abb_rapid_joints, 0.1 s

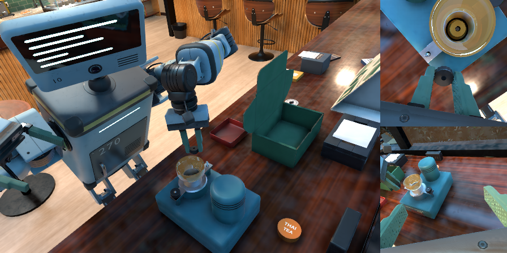R joints 74 84 14 138 -72 75 34, 344 -283 322, 77 49 -42, 51 -86 -7, 110. L joints 146 23 -94 101 -69 86 24, 456 44 172, 16 -8 -98, -80 -60 -8, 26. Torso joints 423. Base. Camera 847 -325 650, -58 55 -60, 74 66 -12
T_ROB_R: MoveAbsJ [74.1,84.3,14.1,137.6,-71.8,74.7,33.6], vmax, fine, tool0;
T_ROB_R: g_MoveTo 110.0;
T_ROB_L: MoveAbsJ [145.8,23.2,-94.2,101.4,-68.6,85.8,24.4], vmax, fine, tool0;
T_ROB_L: g_MoveTo 25.8;
Set_torso [423.3];
Set_base [0.0,0.0,0.0];

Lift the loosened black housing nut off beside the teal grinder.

T_ROB_R: MoveAbsJ [74.1,84.2,14.2,137.6,-71.8,74.8,33.6], vmax, fine, tool0;
T_ROB_L: MoveAbsJ [144.9,25.8,-93.5,111.9,-73.3,80.8,25.4], vmax, fine, tool0;
T_ROB_L: g_MoveTo 19.8;
Set_base [0.0,0.2,0.0];
